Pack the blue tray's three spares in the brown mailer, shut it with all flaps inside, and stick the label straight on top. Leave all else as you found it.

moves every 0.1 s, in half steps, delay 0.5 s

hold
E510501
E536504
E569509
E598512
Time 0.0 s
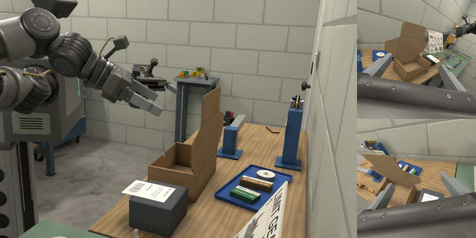C516 R490546441585550516515505401110e386523391 L487560554544507411411494455110e453591667

E609514
E598512
E568508
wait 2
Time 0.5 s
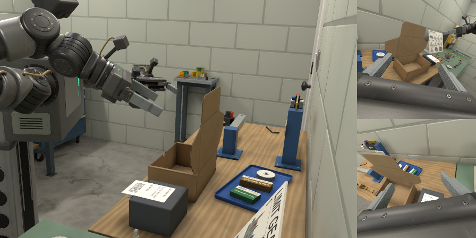C516 R490546441585550516515505401110e386523391 L487560554544507411411494455110e453591667

hold
hold
hold
hold
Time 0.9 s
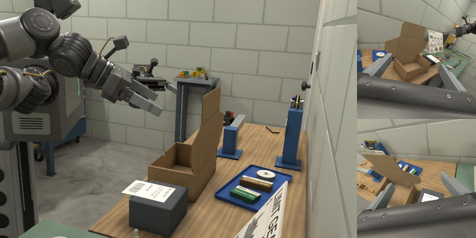C516 R490546441585550516515505401110e386523391 L487560554544507411411494455110e453591667

hold
R500494500e500494500 L500494500e500494500
R500480500e500480500 L500480500e500480500
R500462500e500464500 L500464500e500464500
R498448500e500450502 L498450500e504450500
R498444500e498446502 L498442500e506442500
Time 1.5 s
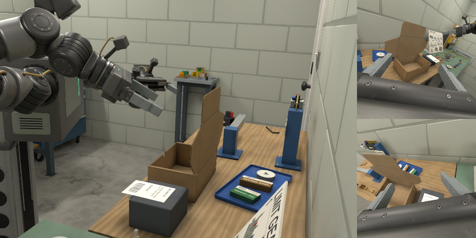C516 R490546441585550516515505401110e386523391 L487560554544507411411494455110e453591667

R500446500e500448502 L500444500e504444500
R502450502e502450500 L500448500e502448500
R500454502e502454500 L500454500e500454500
R500456500e500456500 L500456502e498456500
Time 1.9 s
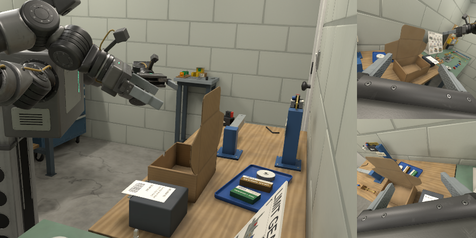C516 R490539441585550516515505401110e386517391 L487554554544507411411493455110e454585667

R500454500e500456500 L500456502e498456500
R500458500e500458500 L500458500e498458500
R500468502e502464498 L500466500e494468500
R500484500e502480496 Le492484500
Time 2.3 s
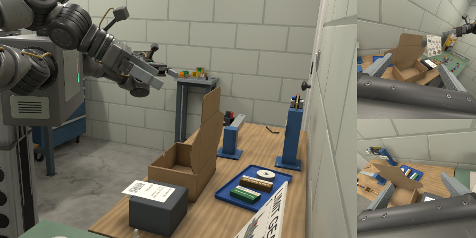C516 R491529441585550516515505401110e386507391 L487543554544507411411494455110e454574667

hold
hold
R500498500
hold
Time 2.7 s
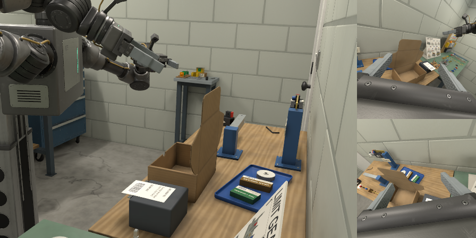C516 R490521441585550516515505401110e386499391 L487535554544507411411494455110e454566668

hold
B501500497
B504500486
B508500469
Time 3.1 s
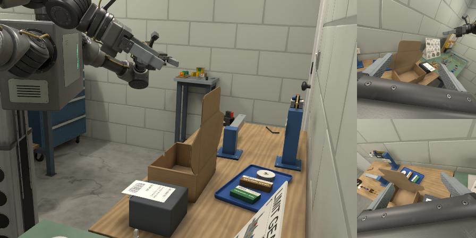C516 R491521441585550516515505401110e386498391 L487535554544507411411493455110e453566667

R500500498 L502500496 B512499453
R500502496 B515499440
R498502494 B517499432
B518499428
B518499429
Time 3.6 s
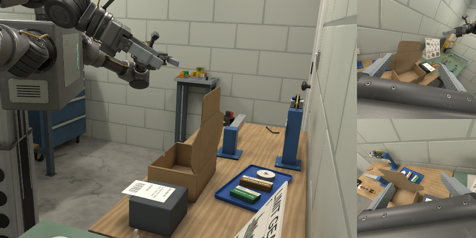C516 R489520439586550514513505401110e382498391 L488535552542507410410494458110e459566665

B517499435
B514499445
R501498502 B511499458
B506500475
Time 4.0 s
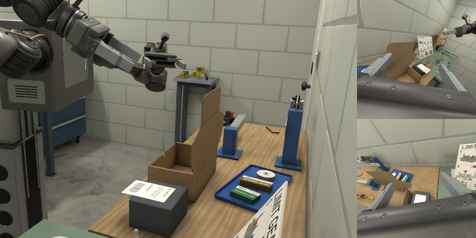C516 R474521420587550498495505400110e359498392 L494535531525507404404493474110e487566646

R499498504 B505500491
R501498504 L500498506 B513500500
B529500501
B544500500
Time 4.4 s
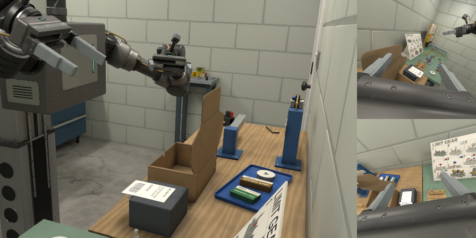C516 R457521404585550483478505403110e340498397 L496535510508507401401493492110e508566626

R517508494 B552500500
B552500500
B544500499
B530500499
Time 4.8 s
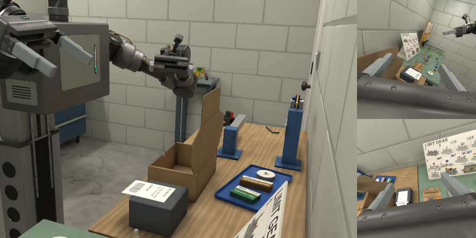C516 R456520402585549480475505403110e343498395 L498534507505507400400494494110e515566623

hold
hold
hold
hold
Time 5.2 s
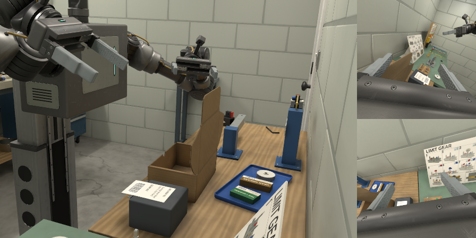C516 R478521393584550481475505403110e363498388 L520535498505507400400493494110e534566616

L504502499
hold
hold
hold
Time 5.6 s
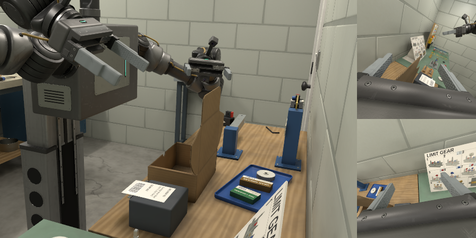C516 R481520392584550480474505403110e365498387 L523535497505507400400494495110e537566614

hold
hold
hold
hold
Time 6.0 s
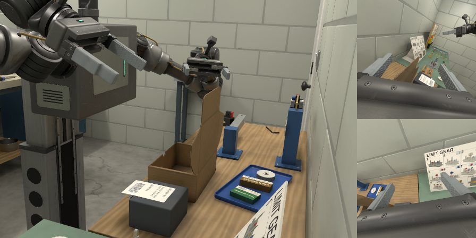C516 R482521392584550480474505403110e365498387 L524535497505507400400493495110e537566614

R502504499
R506512498503496501500
R513524495505492502500e520538480
R522538496506488504500e529560468
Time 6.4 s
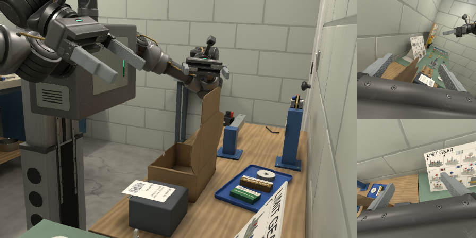C516 R481520392584550480474505403110e365498387 L523535497505507400400494495110e537566614

R535552502507482506500e549572460
R547562512507476508500e563578458
R559568527506468511500e582580457
R568572545502462512500e602580458
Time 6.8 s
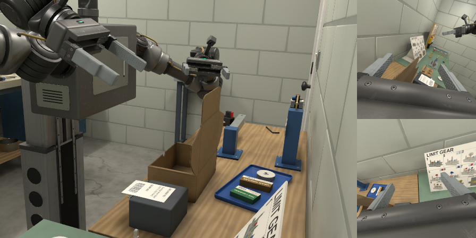C516 R482522392585550482476506403110e367501386 L523535497505507400400494495110e537566614

R576570562500456513500e617572465 Le500500500
R579564575497452514500e628558472
R577556589492450514500e638540481
R571548593488450513500e633524491
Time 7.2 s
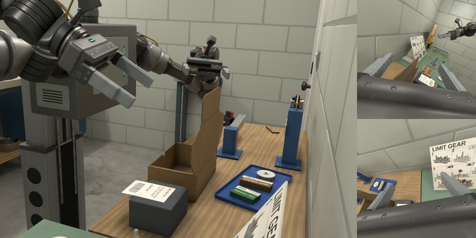C516 R489532393584555496489510401110e378516378 L523535497505507400400494495110e537566614

R560540589485452512500e621508500
R549530580484456510500e611498506
R536522568486464507500e591492509
R524514553489472504500e569490509
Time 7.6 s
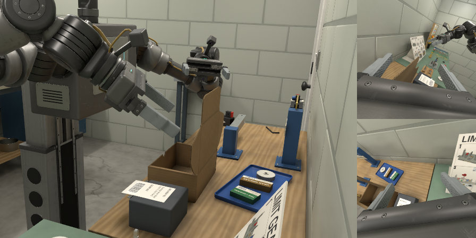C516 R504546405576562520518510402110e403528372 L523535497505507400400494495110e537566614

R514510533492482503500
R506504515496490501500
R501502504
hold
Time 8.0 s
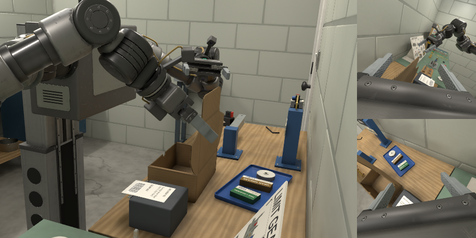C516 R516553422562570536548503412110e425528373 L523535497505507400400493495110e537566614

hold
hold
R522516520499492503495e527492505
R545534537497482503488e561498514
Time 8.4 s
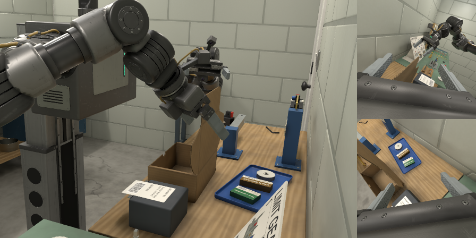C516 R518555428556573539558500418110e431528374 L523535497505507400400494495110e537566614

R569550554495474504500e589510527
R575558560495472504485e596518535
R573568565496474506500
R565572566495480504500
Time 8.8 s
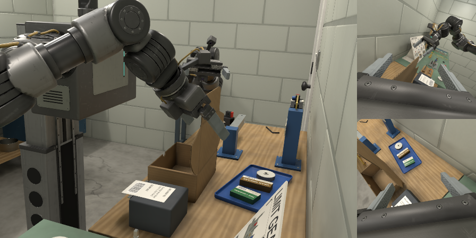C516 R519556429555573540559500419110e432527374 L523535497505507400400494495110e537566614

R555578567495488504500
R549584569495494504500
R542588568495498504500
R540588568494500502500
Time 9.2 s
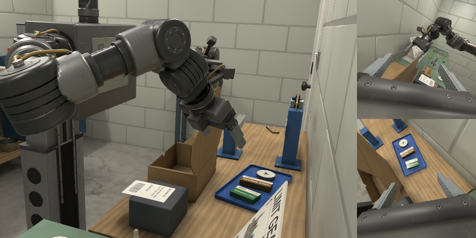C516 R533567440544576547573500431094e451530380 L523535497505507400400493495110e537566614

R538590567494500502500
R537586565495500504500
R531572555
R524554542496502501500
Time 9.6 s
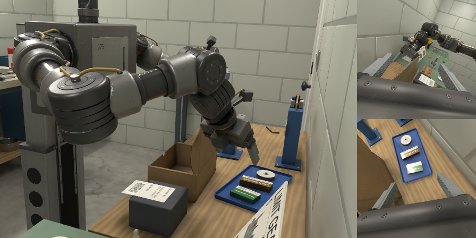C516 R543583454539579547577501436094e465537390 L523535497505507400400494495110e537566614

R510530522
R503510508
hold
hold
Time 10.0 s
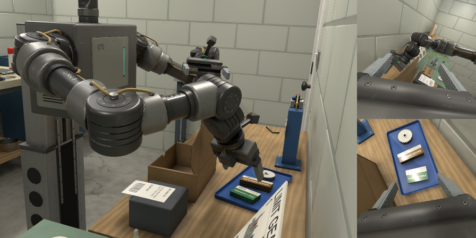C516 R551600466537582545577501436094e476546401 L523535497505507400400493495110e537566614

hold
R503516503
R507534506
R508548510
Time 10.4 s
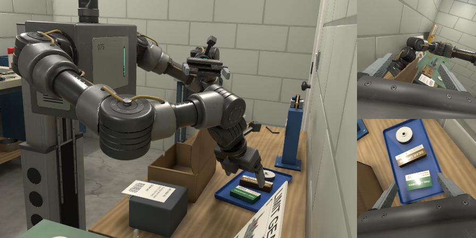C516 R552604469537582544576500436094e477548403 L523535497505507400400494495110e537566614

R510548509
R507542508
R505534507
R501520504
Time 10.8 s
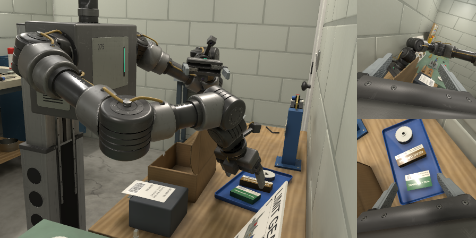C516 R553607470537582544576500436094e478550404 L523535497505507400400494495110e537566614

hold
R500500500
R500500500500500500477
hold
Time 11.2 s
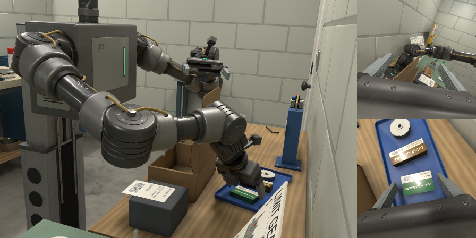C516 R554615471537582544576500436094e478554407 L523535497505507400400493495110e537566614

hold
hold
hold
hold
hold
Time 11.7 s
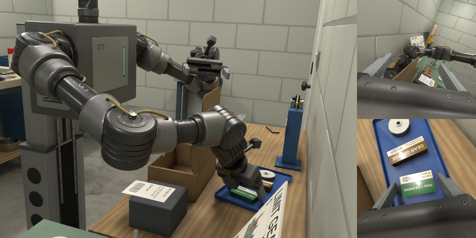C516 R554616471537582544576500435093e478555407 L523535497505507400400494495110e537566614

hold
R499470498 L514508516509498501497
R495442493 L529516532515498501493
R484426468502496499500 L541522547522496501500
R466438442504492499500 L543526552523496500496
R454448415505488496500 L546528555528496500500
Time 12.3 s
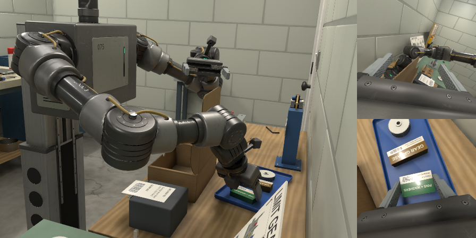C516 R554616471537582544576500436074e478555407 L523535497505507400400493495110e537566614

R448458406505488496500 L548530555530496502496
R448460404506486498500 L550528556530496502500
R449462408504486499500 L552528560529496502496
R448460411504488499500 L553530562529496502500
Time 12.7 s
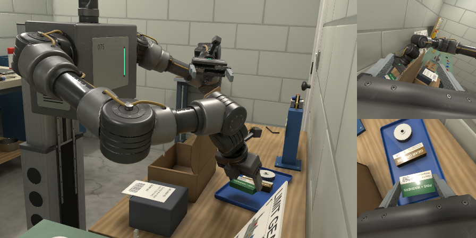C516 R551605466536582545578500437074e475548401 L530539505507520402401494492099e537558624

R442464413504488499500 L551530562529496502496
R432466419504488499500 L551532558530494500500
R419470430504488499500 L550534554530494500495
R404474454502490499500 L551538552530494500500
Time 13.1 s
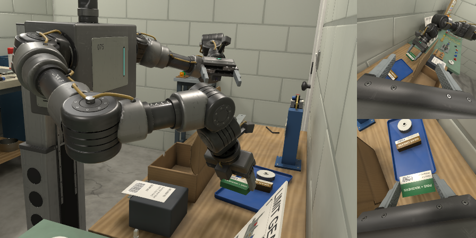C516 R541596447534579551583500444074e462543389 L540544516509539408401495488091e536547633

R394482477498494501500 L551542547529494502497e503472503
R389492505496496501500 L552552536527492503500e509470495
R392498525497498503500 L553560521524490502500e511472490
R397506544497498503500 L548568504520490501500
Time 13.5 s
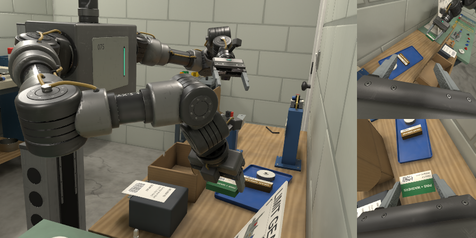C516 R528590431531577555587500451074e447538380 L550551528512556418401497484082e535541638

R407506560497498503500 L541568485515490501500
R428508582497496503500 L532570471511490500500
R452506596497496503500 L527568462506488500497
R485506610497494503500 L522566456504490500500
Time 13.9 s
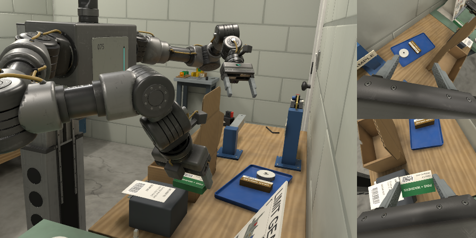C516 R507588430529579555589500454074e429537374 L560561535514570430402498479079e536536638

R511506611498494501500e603516526 L521568452502490499500
R532504610498492501500 L520564450500490500500
R539504607500492500500 L518566451500490500500
R541504606500494500500 L517562449500490500500
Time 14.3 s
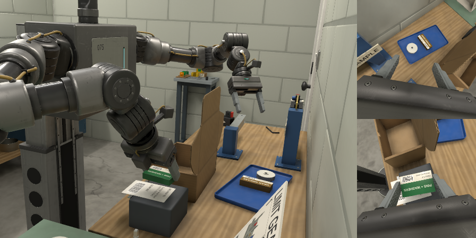C516 R492589445526581553590500456074e424537373 L567574531518575437404500472076e540539630

R542504608500494500500 L517562449502490499500
R543504606498494501500 L517558453502490499500
R542502602500494500500 L515554458500492500500
R534502586500494500500 L511546466500492500500
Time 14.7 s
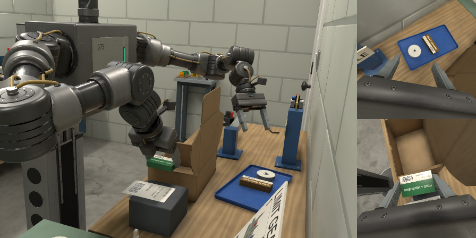C516 R496590466523582553592500460074e446541380 L571587521522576439406499466076e542547621

R524502564 L509534473
R512500534 L504518482
R504498511
L499500498
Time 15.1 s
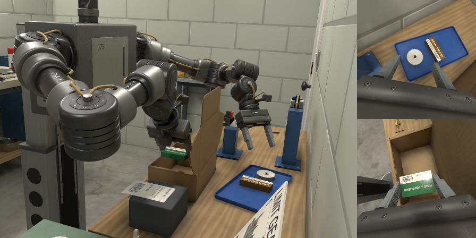C516 R505591487521582554593500464074e469544395 L575599512525577441408500460076e543554611

hold
L501500502500498500500
hold
hold
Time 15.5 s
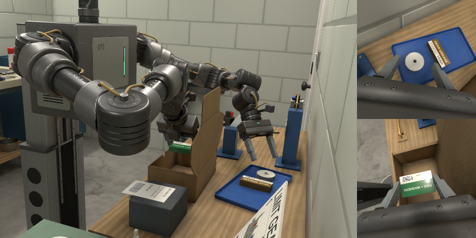C516 R508591496520582554594500465074e477545402 L576604508527577442409500458076e543557607

hold
R499528498 L500512496
R499558498 L504524492
R499584498e477560502 L505536490
